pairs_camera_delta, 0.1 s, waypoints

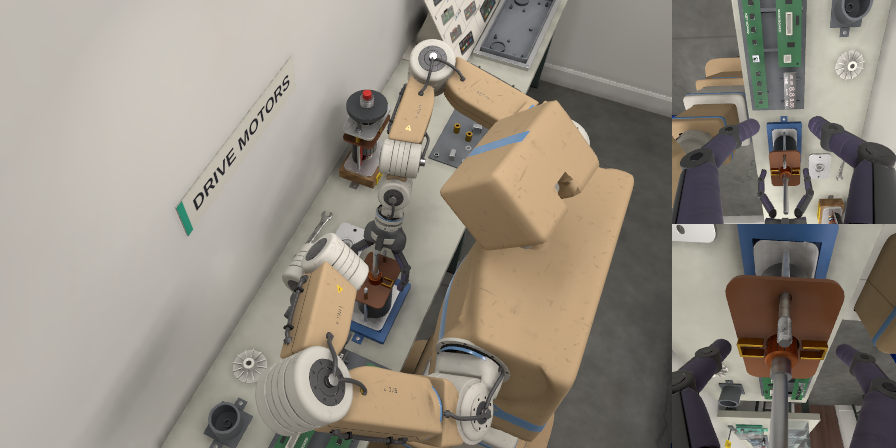R 91 116 1418, -12 79 59, 90 34 -27, 100, tips 0 -59 146, 0 58 147. L -30 203 1156, 4 56 83, -90 -34 27, 46, tips 0 31 146, 0 -31 146. Base. Camera 1388, -4 -56 -83

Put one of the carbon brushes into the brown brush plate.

R: position x=+0 y=-2 z=-3 rotation rx=+0.0 ry=+0.3 rz=-0.2 grip=-3 thumb thumb_x=+0 thumb_y=+6 thumb_z=+0 index index_x=+0 index_y=-6 index_z=+0 | L: rotation rx=+0.8 ry=+0.3 rz=-0.2 grip=+1 index index_x=+0 index_y=+0 index_z=+0 | base forward=+0 left=+1 turn_left=+0.0
